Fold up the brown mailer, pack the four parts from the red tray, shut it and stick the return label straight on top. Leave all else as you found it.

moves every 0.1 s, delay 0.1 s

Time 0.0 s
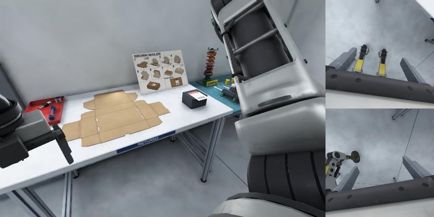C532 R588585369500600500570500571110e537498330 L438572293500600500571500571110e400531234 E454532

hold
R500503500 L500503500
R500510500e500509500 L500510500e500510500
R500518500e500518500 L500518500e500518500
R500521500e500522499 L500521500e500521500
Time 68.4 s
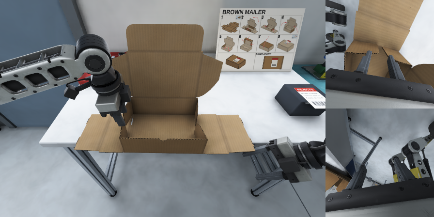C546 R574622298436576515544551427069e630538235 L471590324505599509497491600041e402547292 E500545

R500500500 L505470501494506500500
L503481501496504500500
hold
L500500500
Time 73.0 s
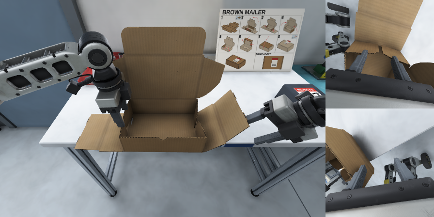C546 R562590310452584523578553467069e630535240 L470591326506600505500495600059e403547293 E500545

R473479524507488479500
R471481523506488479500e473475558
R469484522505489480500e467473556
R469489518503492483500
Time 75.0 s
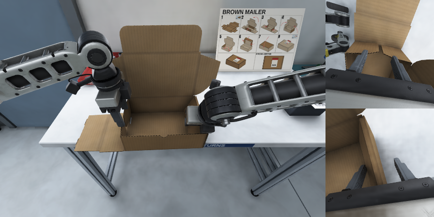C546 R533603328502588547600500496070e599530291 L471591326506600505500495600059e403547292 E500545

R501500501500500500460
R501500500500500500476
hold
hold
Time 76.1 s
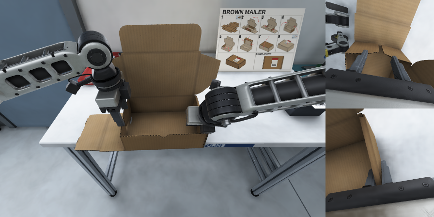C546 R533604328501588547600501497009e599530291 L470591326506600506500494600058e403547292 E500545

R501514501
hold
R501514500499502499500
hold
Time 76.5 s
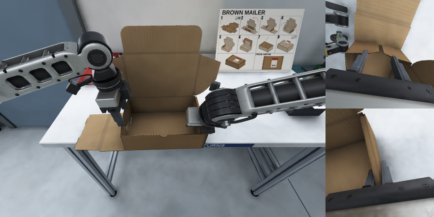C546 R533605328500588547600501498010e599531291 L470591327506600506499494600058e403547293 E500545

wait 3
R501513500499502499509
hold
L495498499500501499500
L488484498500503496500
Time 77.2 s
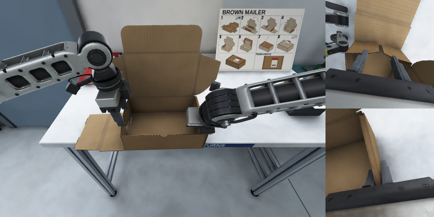C546 R533605328500589546600502497010e599531291 L470591326506600506499494600058e403547293 E500545

L478479495501507490500
L466488492500511483500
L459502489500514480500
L458509486502514482500
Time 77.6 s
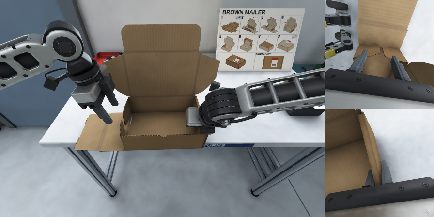C546 R533605328500589546600502497010e599531291 L461585324521598505508493599058e391546283 E500545

L461514483505514485500
L465520479509513489500
L467524477511513491500
L468526476512513492500
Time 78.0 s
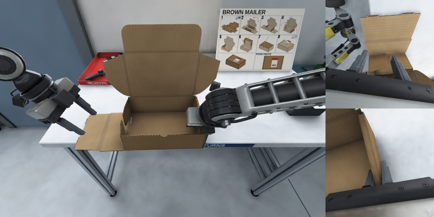C546 R533605328500589546600502497010e600531291 L445590317543590505525482595058e376545258 E500545

L467526477512512492500
L467526477512512493500
L467525477512512493500
L467526477512513492500
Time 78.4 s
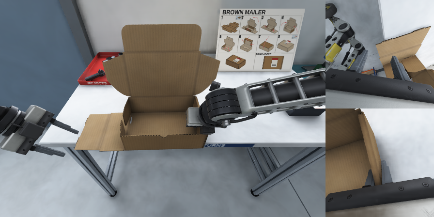C546 R533605328500589546600502497010e599531291 L431601306555583512538463585058e371535238 E500545

L474520482510510494500
L487510492
hold
hold
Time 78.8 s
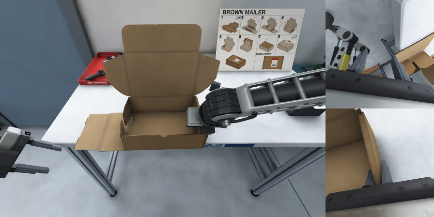C546 R533605328500589546600502497010e599531291 L420608299563576515544448573058e371530231 E500545

hold
hold
L501501501
L502501501
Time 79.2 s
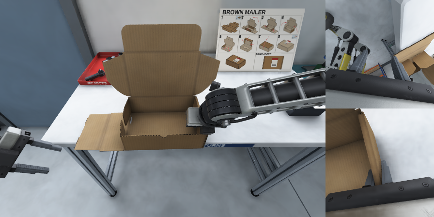C546 R533605328500589546600502497010e599531291 L420608299563576515545449573058e371530231 E500545

hold
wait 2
R500508501501500498500
R500505501501498498500
R500502501501497498500
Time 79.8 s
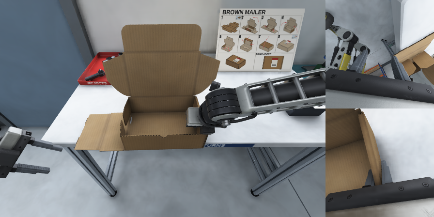C546 R533605328500589546600501497010e599531291 L421609299563576515545449573058e371530231 E500545

R500500501502497499500
R500500500
R500500500501499500500
R500501500
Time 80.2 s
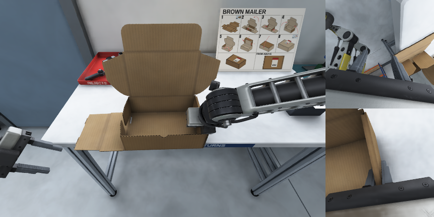C546 R533605328500588547600500500010e600530290 L421608299563576514545449573058e371530231 E500545

hold
R500501500500499500504 L500503500500501500511
L500514501
R500501500501500500500 L500527502
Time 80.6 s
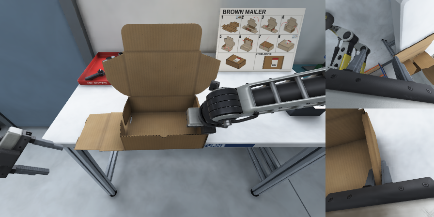C546 R533605328499589546600500501009e600530290 L420609299563576514545449573069e370530231 E500545

L500533503
L502532502500499500500
L510519503
L518506503
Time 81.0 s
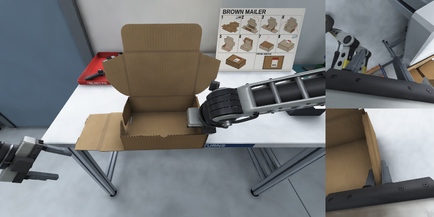C546 R533605328499588547600500501009e600530290 L421622300564576514545449573069e371536236 E500545

L523499503
R500502500 L522496503
R500504500 L514484503501502500500
R500507500 L507470503503504501500
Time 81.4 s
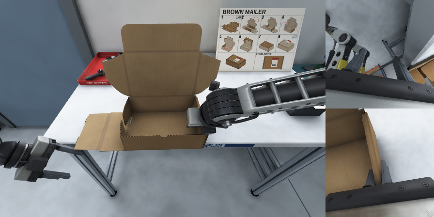C546 R533605328499588547600500501009e600530290 L430621301563576514545449573069e371539239 E500545

R500510500 L505464505506506502500
R500513500 L507464510510509502500
L512464517513513506500
L517463523516516510500
